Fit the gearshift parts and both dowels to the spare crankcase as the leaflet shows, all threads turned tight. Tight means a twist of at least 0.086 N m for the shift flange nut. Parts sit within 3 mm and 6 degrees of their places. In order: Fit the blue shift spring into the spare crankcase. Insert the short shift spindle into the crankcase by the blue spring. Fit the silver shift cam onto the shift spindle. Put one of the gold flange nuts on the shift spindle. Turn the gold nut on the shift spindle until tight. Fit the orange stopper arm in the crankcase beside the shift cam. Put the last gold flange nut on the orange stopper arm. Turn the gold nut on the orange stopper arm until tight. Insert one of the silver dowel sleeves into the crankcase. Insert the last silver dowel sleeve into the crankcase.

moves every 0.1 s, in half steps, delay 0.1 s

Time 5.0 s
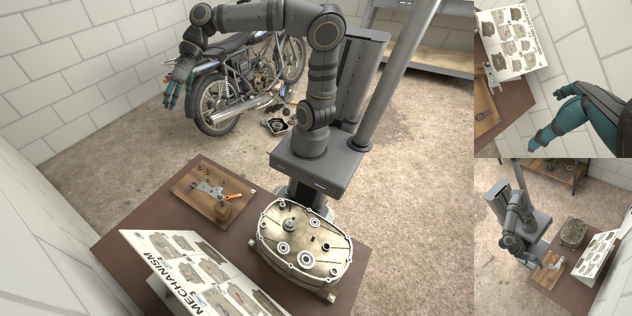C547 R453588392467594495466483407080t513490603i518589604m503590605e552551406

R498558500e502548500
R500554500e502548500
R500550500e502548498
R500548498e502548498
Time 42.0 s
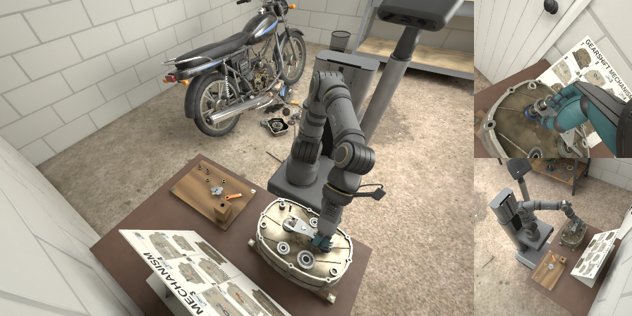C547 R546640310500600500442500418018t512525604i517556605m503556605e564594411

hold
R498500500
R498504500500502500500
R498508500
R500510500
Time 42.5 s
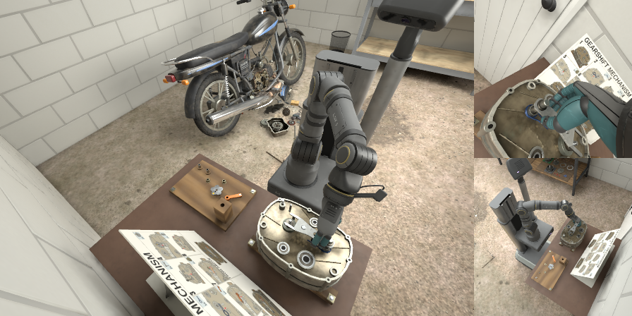C547 R546640310500600500440500420018t512525604i517556605m503556605e564594411

R500508500
R498506500
R498506500
R498506500
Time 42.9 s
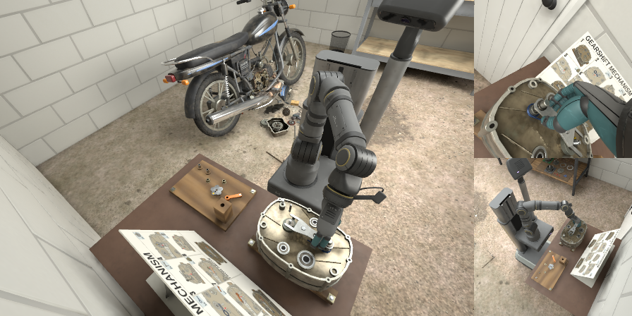C547 R546642310500600500440500420018t512525604i517556604m503556605e564594411

R498508500
R498510500
R498512500
R500512500
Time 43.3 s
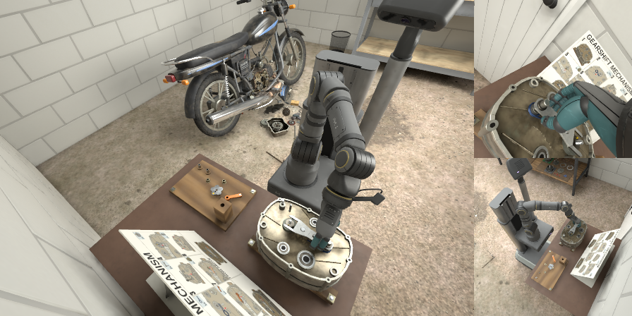C547 R546643310500600500440500420018t512525604i517556604m503556605e564594411

R500510500
hold
R498502500
hold
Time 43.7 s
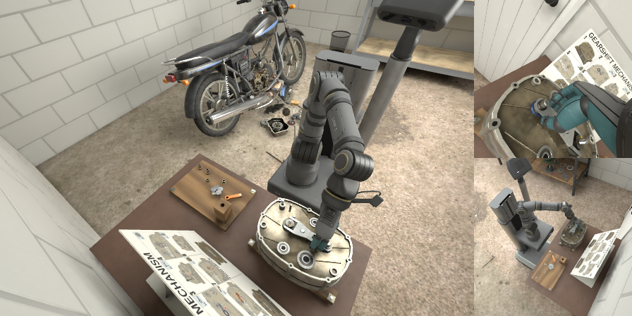C547 R546645310500600500440500420018t512525604i517556604m503556605e564594411

hold
Rt501511497i500493499m500496499
R498500500500498500500t499500500i500499500m500499500
Rt500499500i500501500m500501500
Rt500499500i500502500m500502500
Rt500499500i500502500m500503500
Rt500498500i500503500m500503500
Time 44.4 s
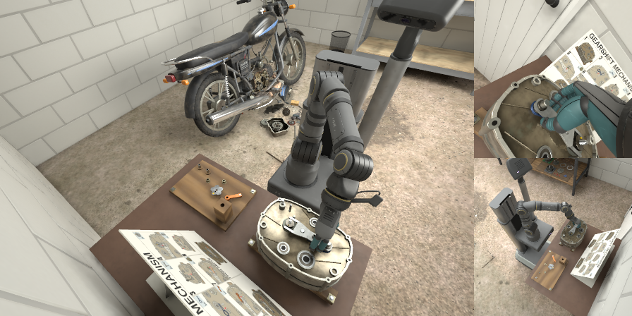C547 R546645310500600500441500419023t512522604i517558605m503558605e564594411

Rt500493500i500505500m500504500e492500499
Re484498500
Rt501496500i500502500e478498499
R498500500
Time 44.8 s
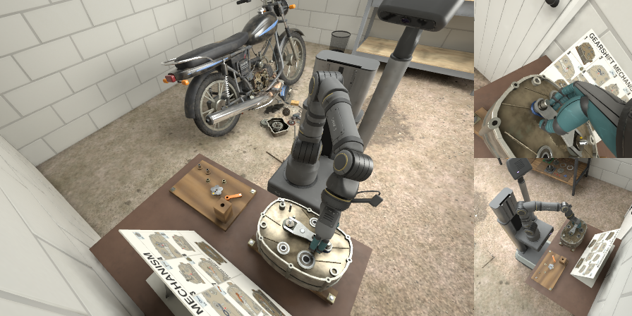C547 R546645310500600500441500419033t512517604i517562605m503562605e561594411

Re478500499
hold
Re474500499
hold
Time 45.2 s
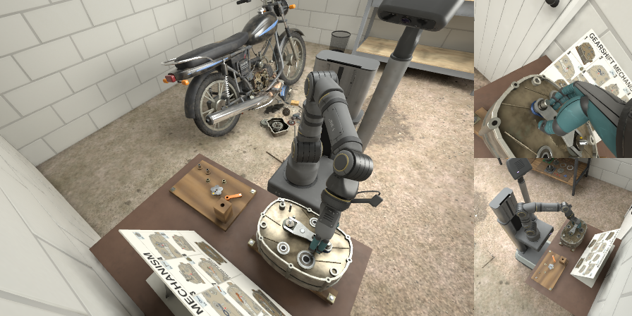C547 R546645310500600500441500420033t513516604i517562605m503562605e558594411

Re474502499
R498486502t500494500i500505500m500506500
R496460501500502500500t500490500i500510500m500511500
R480436518492506501500
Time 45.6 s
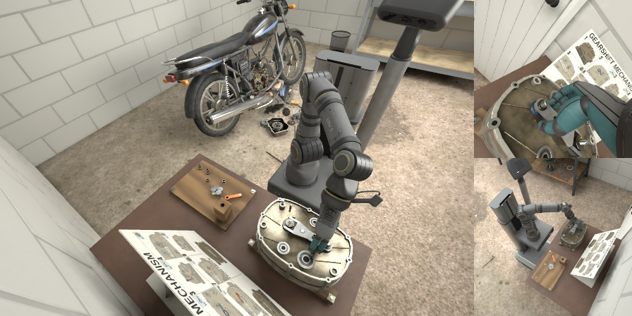C547 R546645310500600500441500419035t513515604i517563605m503563605e555594411

R456426541482508502500t500494500e474508561
R430436570471510506500
R410454589464514511500
R401476598464516515500
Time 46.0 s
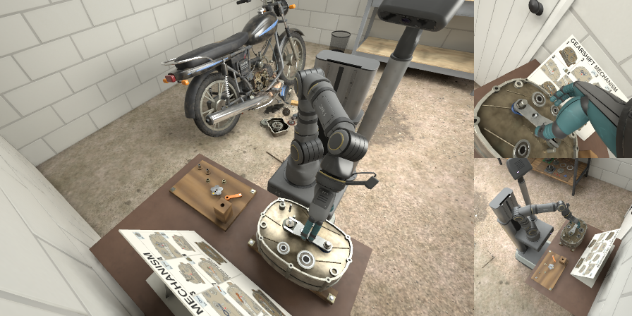C547 R539633316499600491437492422053t513507605i517572605m503573605e551596421

R396492601471518518500e498556621
R394504599484520516500e506556598
R393514597496522514500e498552576
R393520593503522510500e490550561
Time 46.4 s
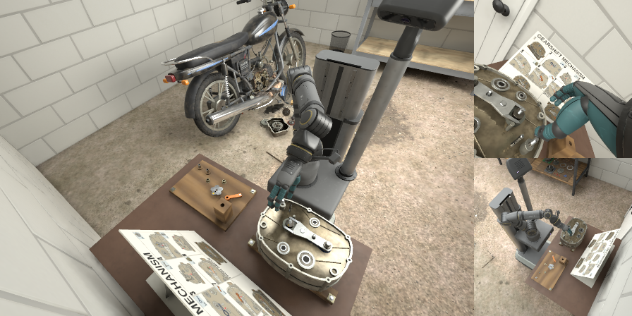C547 R518631336485595472431470434054t513506605i517572605m503573605e550608447

R395528591507522507500e481548552
R396536589512522504500e486542543
R396544587514522500500e488536531
R394554583519520490500e490520517
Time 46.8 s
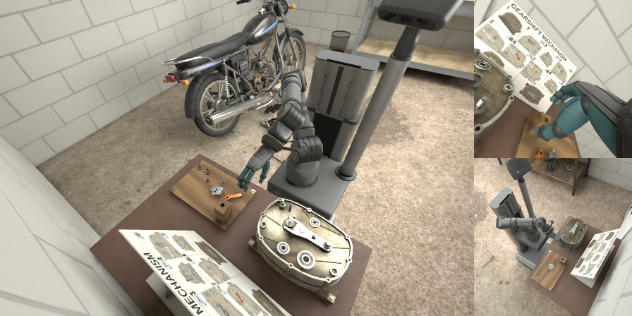C547 R499636353478595478424470443054t513506605i517572605m503573605e547616455

R397564579523518479500e492498497
R402578570526516471500e488484482
R412592557522514471500e479480475
R433594538517510476500e475484477
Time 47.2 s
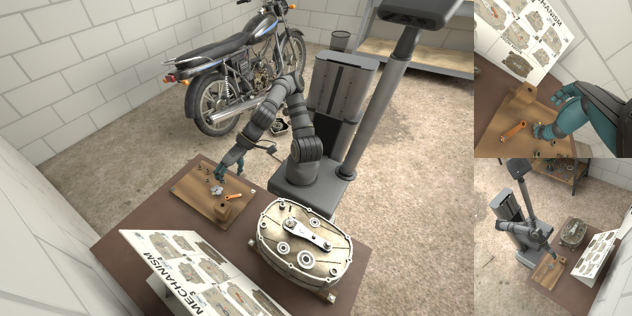C547 R482648368490599493415487449054t513506605i517572605m503573605e545616454

R455582520510508485500e480486481
R479558507
hold
R498510498
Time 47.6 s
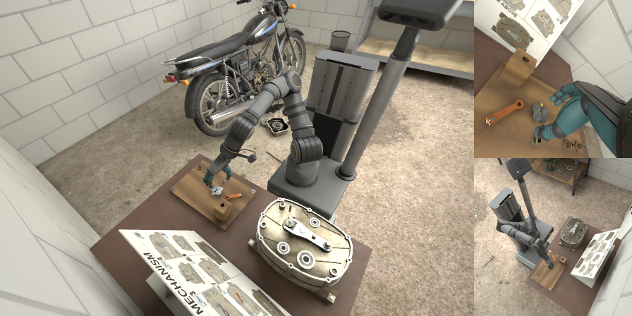C547 R475662372499600499412498452054t513506605i517572605m503573605e542614452

R498500498
hold
hold
hold
hold
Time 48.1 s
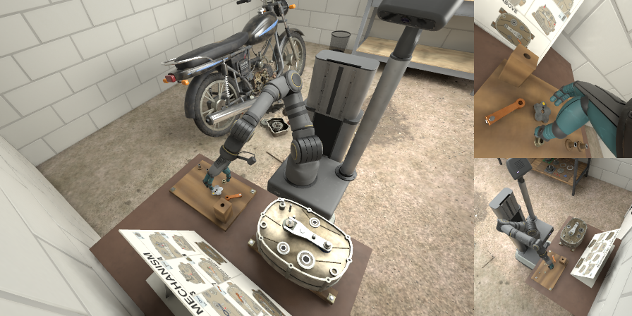C547 R475662372498600499412498452054t513506605i517572605m503573605e542614451

hold
R500500498
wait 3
R489514494
R481526489
R479534489
R485532492500502500500
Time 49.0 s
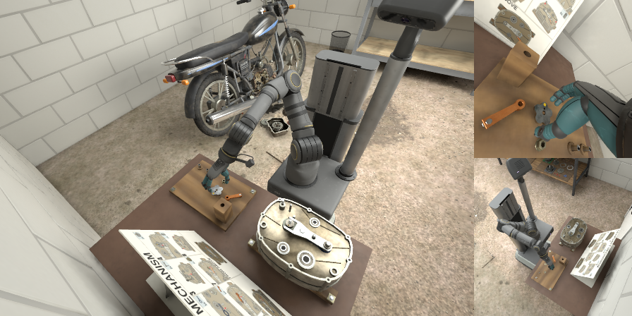C547 R472666370498600499412498452054t513506605i517572605m503573605e540612449

R492528497
R496524498
hold
hold
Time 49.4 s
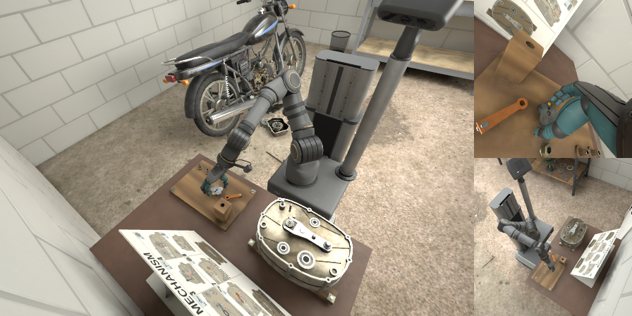C547 R471671370498600499412498453054t513506605i517572605m503573605e540611447

hold
Rt500503500i500497500m500497500
Rt500509500i500491500m500492500
Rt500512500i500487500m500488500
Rt500512500i500488500m500488500
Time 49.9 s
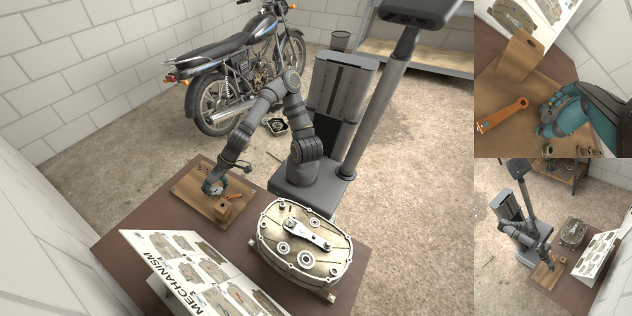C547 R472671370498600499412498453042t513511605i517566605m503566605e540611447

Rt500498500i500501500m500488500
Rt501503499i500498499m500501499
Rt501511498i500494499m500501499
Rt501518497i500489498m500499498
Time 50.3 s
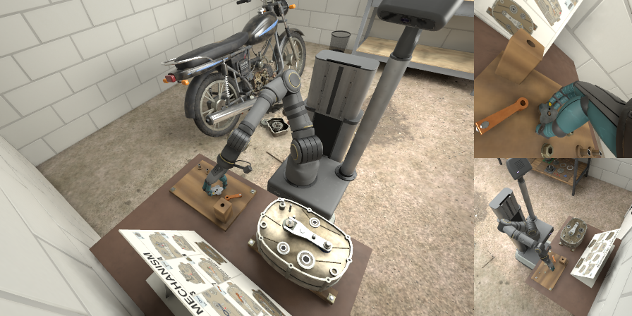C547 R471671370498600499412498453040t513511604i517566605m503563605e540611447

Rm500497499
Rt501517497i500487498m501494499
hold
Rm500495499
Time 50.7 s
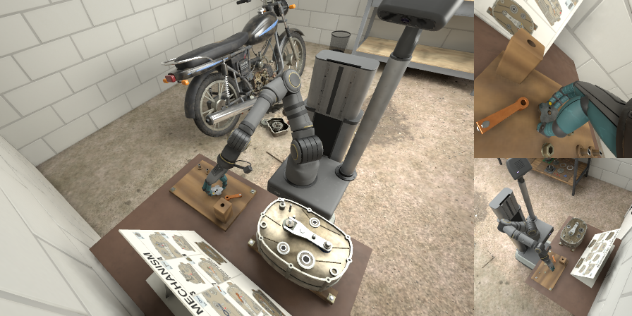C547 R472671370498600499412498453038t513513604i518566605m504562605e540611447

hold
hold
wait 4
R498492500
R500480498e497508508
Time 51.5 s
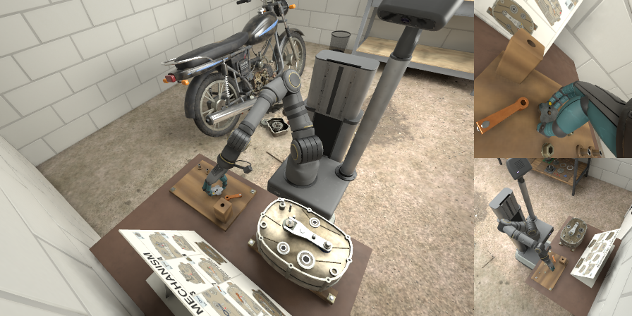C547 R471670370498600499412498453038t513513604i518565605m503562605e540611447

R505458495
R514436486
R536416468
R559406451e506486485
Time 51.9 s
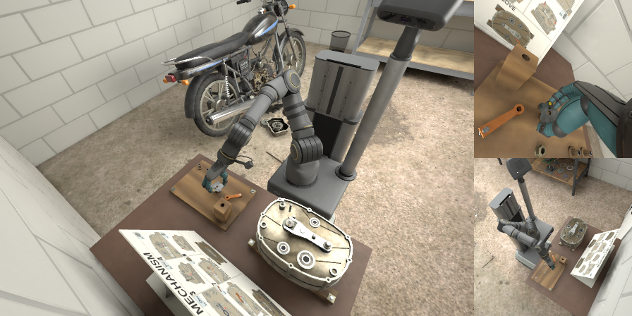C547 R474660368498600499412498453038t513513604i518565605m503562605e541611448

R579406436e505480476
R588414425e502476468
R597426420e505470458
R600434416e506466450
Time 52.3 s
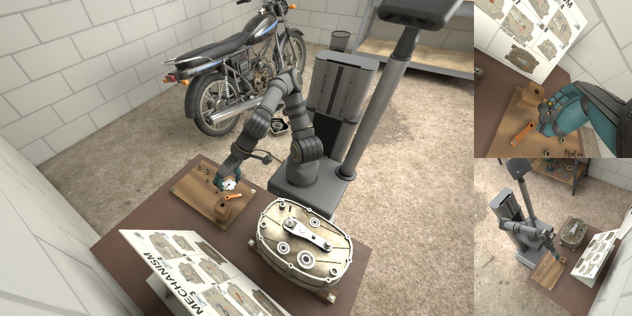C547 R487646357498600499412498453038t513513604i518565605m503562605e541608445

R604442415e507464442
R604448413e510464435
R606458411e517464430
R608466411e522466424
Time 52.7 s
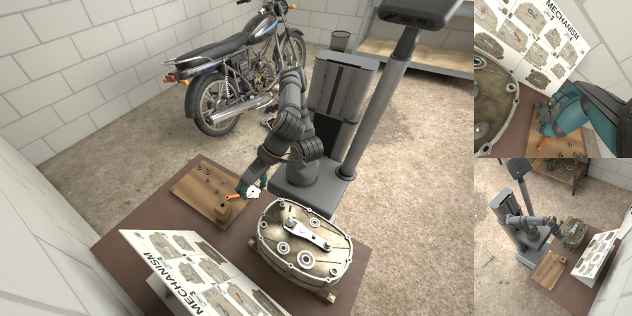C547 R508635339498600499412498453038t513513604i518565605m503562605e544600431

R606482413e526470425
R599498420
R570520441
R541534463
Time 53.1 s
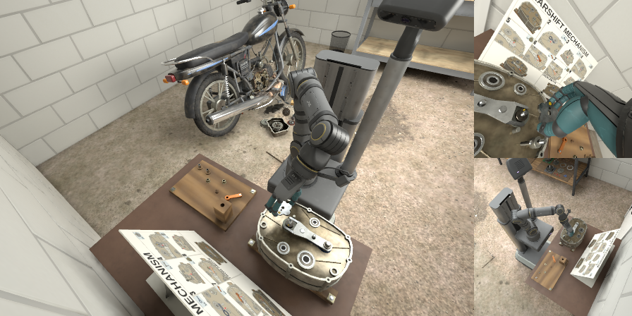C547 R526633325498600499412498453038t513513604i518565605m503562605e549596418

R516530486
hold
hold
hold
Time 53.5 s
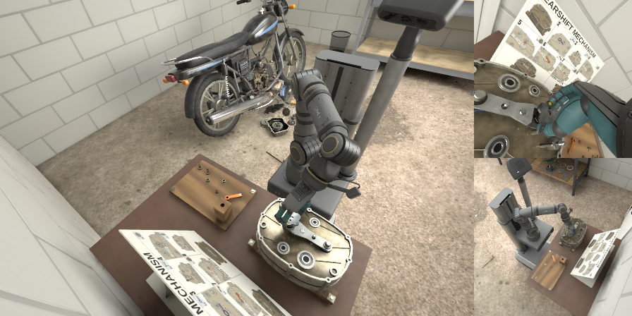C547 R529637323498600499412498453038t513513604i518565605m503562605e549595417

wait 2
R498502500498498500500
R496506498496494499500
R496508499496492499500
R496508499
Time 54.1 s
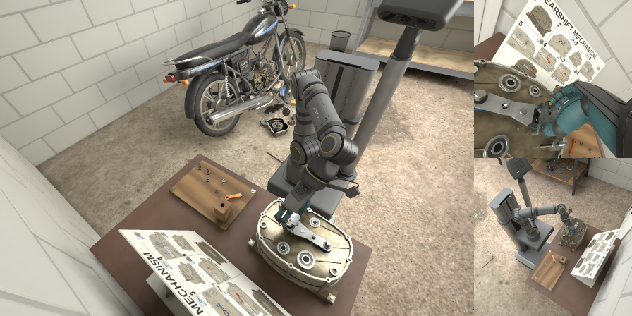C547 R528638323498600497413497450038t513513604i518565605m503562605e549596418

R498508500
R498506500
R498506500
R498506500
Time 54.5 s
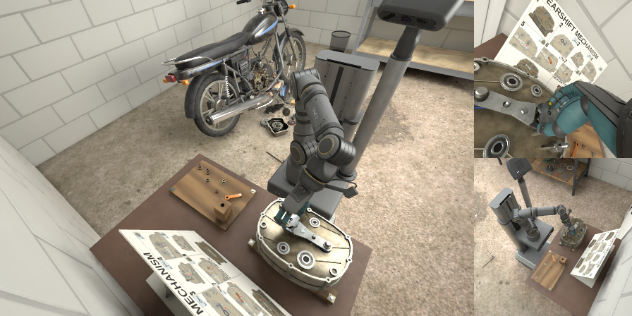C547 R528639323498600497414497449038t513513604i518565605m503562605e549596419

R498510500
R498512500
R498512500
R500512500
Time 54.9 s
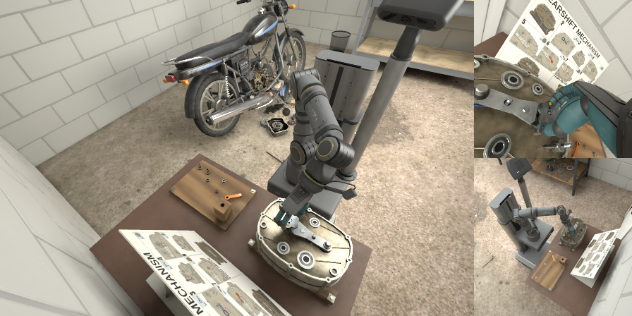C547 R528641323498600497414497449038t513513604i518565605m503562605e549596419

R500512500
R500512500
R498508500
hold
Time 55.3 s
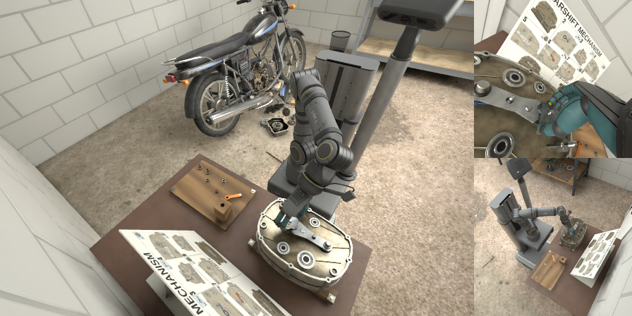C547 R528644323498600497414497450038t513513604i518565605m503562605e549596419

R498502500
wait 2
R498500500500498500500t501509499i499493499m500498499
R498500500500496500500t500500501i500499500m500500501
Rt500499500i500501500m500501500
Rt500499500i500502500m500502500
